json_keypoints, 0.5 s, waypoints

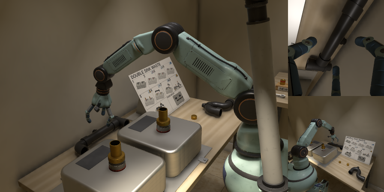R 638 -57 112, 24 -5 -97, 94 -23 24, 87, tips 0 -52 147, 44 25 147, -45 26 147. Base. Camera -51 947 725, 38 -84 -39, -92 -39 -5
{"arm": {"points": [609.3, -50.5, 228.8, 587.3, -44.1, 99.4, 688.1, -69.2, 125.3], "thumb": [0.0, -51.5, 146.5], "index": [44.4, 25.5, 146.8], "middle": [-44.9, 26.0, 146.8]}, "base": [0.0, 0.0, 0.000]}

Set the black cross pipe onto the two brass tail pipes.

{"arm": {"points": [627.2, -61.2, 189.4, 606.7, -56.5, 59.6, 708.1, -79.5, 87.3], "thumb": [0.0, -51.8, 146.5], "index": [44.7, 25.7, 146.8], "middle": [-45.1, 26.2, 146.9]}, "base": [-0.1, 0.1, 0.000]}
